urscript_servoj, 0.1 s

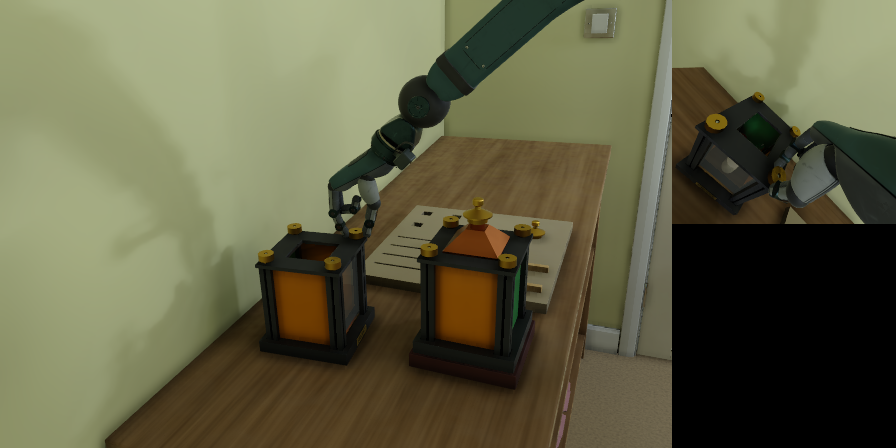R joints 42 43 89 11 0, 560 -431 954, 0 1 -100, 74 -67 0, 8, tips 10 29 125, 20 60 125, 7 44 69. Torso joints 662. Base. Camera 910 433 1353, -32 -87 -38, -93 37 -6
servoj([0.7351, 0.7426, 1.5562, 0.2001, 0.0066])
rq_move(234)
set_thumb([0.010, 0.029, 0.125])
set_index([0.020, 0.060, 0.125])
set_middle([0.007, 0.044, 0.069])
set_torso([0.662])
set_base([0.000, 0.000, 0.0000])

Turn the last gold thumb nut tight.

servoj([0.7357, 0.7420, 1.5575, 0.2008, 0.0064])
rq_move(254)
set_thumb([0.021, 0.048, 0.118])
set_index([0.019, 0.044, 0.119])
set_base([0.000, 0.000, 0.0003])
